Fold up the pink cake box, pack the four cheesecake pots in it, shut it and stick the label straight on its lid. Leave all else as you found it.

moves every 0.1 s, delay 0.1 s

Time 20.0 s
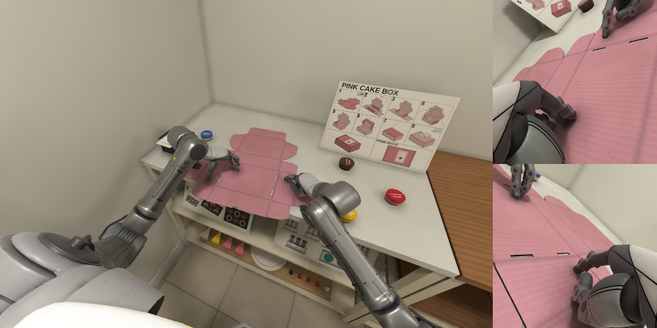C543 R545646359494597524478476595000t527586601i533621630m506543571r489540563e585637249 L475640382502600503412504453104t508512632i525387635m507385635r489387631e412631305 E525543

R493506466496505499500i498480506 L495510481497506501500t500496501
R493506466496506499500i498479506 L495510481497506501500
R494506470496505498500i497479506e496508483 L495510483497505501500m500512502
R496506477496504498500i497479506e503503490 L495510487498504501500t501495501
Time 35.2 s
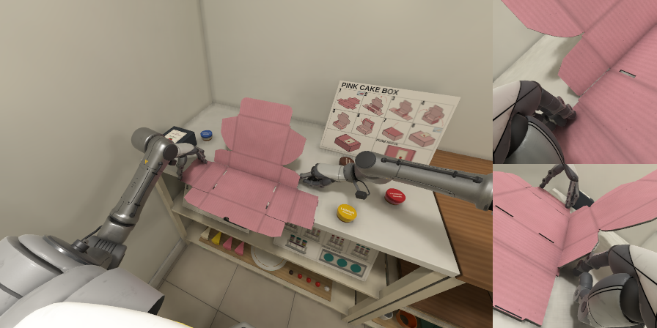C543 R561645369478597514419474552000t527586602i531619631m506543571r489540563e623562281 L443639391501600504440504420104t509511632i525387635m506387636r489387631e402631297 E525543

R498500501
R498501502i500501500 Lm498503501
hold
R499500501
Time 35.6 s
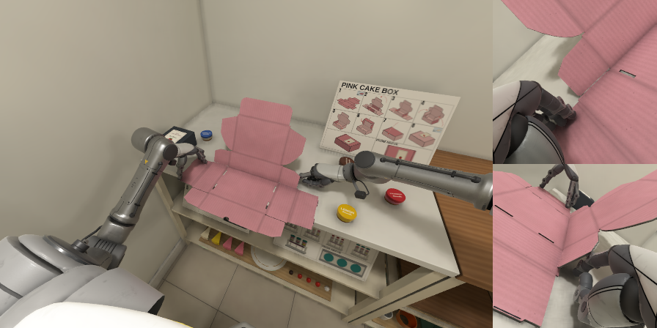C543 R560645369478597514418474552000t527586602i531619631m506543571r489540563e623563281 L443640391501600504440504420104t509511632i525387635m506387635r489387631e402631297 E525543

hold
hold
Re501506497
Re503516493
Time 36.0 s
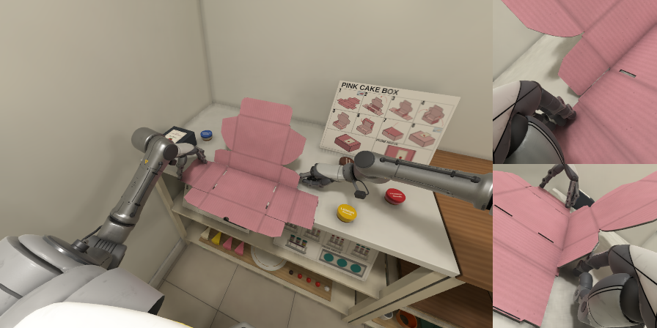C543 R560645370478597514419474552000t527586602i531619631m506543571r489540563e623563281 L443640391501600504440503420104t509511632i525387635m506387635r489387631e402631297 E525543

Re504526489
Re503532488
Re501534487
Re499536486
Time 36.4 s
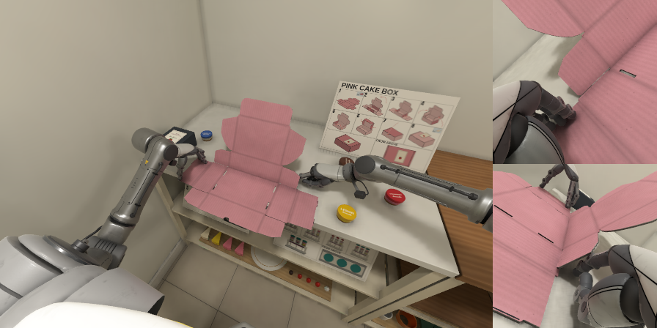C543 R560645369478597513418474552000t527586602i531619631m506543571r489540563e624575276 L443640391501600503440503420104t509511632i525387635m506387635r489387631e402631297 E525543

Re497530490 Lm498504502
hold
hold
hold
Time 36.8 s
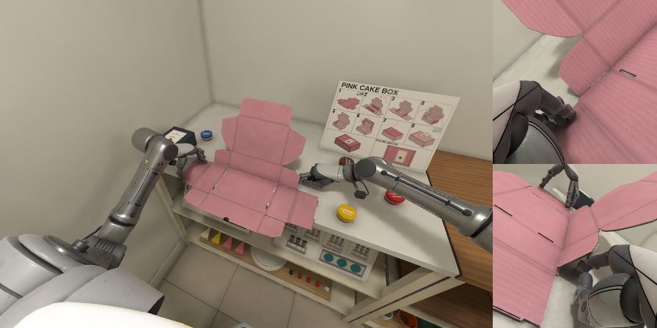C543 R560645370478597514419474552000t527586602i531619631m506543571r489540563e624583273 L443640391501600504440504420104t509511632i525387635m507387635r489387631e402631297 E525543

R497497494500501500500
R494495488500503500500
R490492481500506499500
R485490476500508499500 Lm497504502
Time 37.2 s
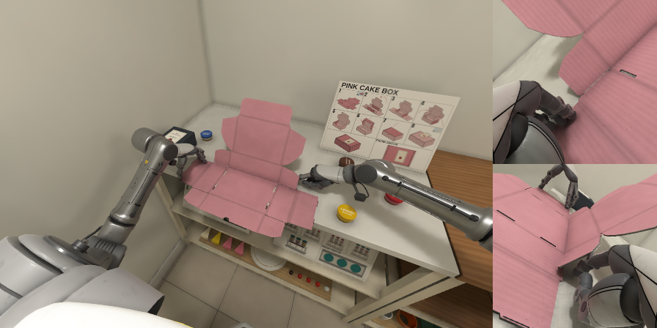C543 R558643365479597514421475556000t527586602i531619631m506543571r489540563e628580270 L443640391501600504440504420104t509512632i525387635m507387635r489387631e402631297 E525543

R477489475500510500500e511504483
R471491477500511501500e503526481
R467494483502513502500
R465496490503515502500
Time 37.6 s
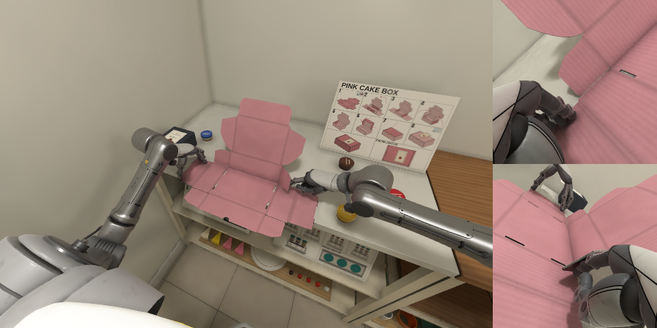C543 R550639356481597517429474566000t527586602i530618631m506543571r489540563e630583264 L443640391501600504440504420104t509511632i525387635m506387635r489387631e402631297 E525543

R465500496504517503500
R466503501505518504500i501501499
R469508506507518504500 Lm498505502
R472511510507517504500i501502499
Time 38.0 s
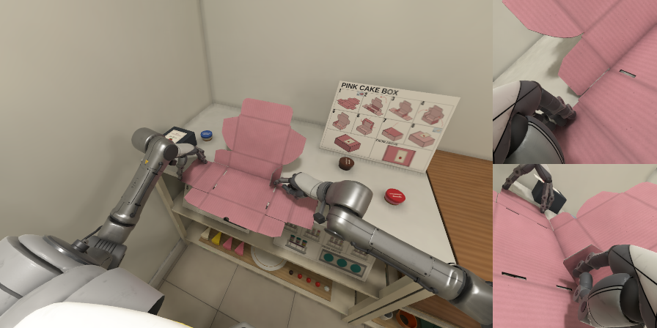C543 R536639355482594528449467579000t527586602i531617631m506543571r489540563e619607259 L443640391501600504440504420104t509511632i525387635m506387635r489387631e403631297 E525543

R477514513507515503500
R483513513507513502500
R490510510504509501500
R495506505502505500500
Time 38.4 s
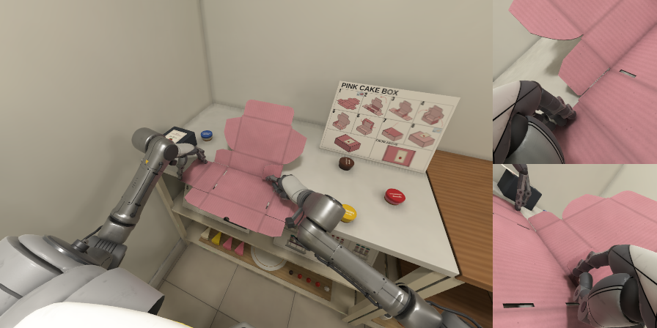C543 R527643361484590540468457584000t527586602i532619631m506543571r489540563e598629254 L444640391501600504440504420104t509511632i525387635m506387635r489387631e403631298 E525543

Ri500501500
R501501499
R505496493499500499500
R509490485497500499500
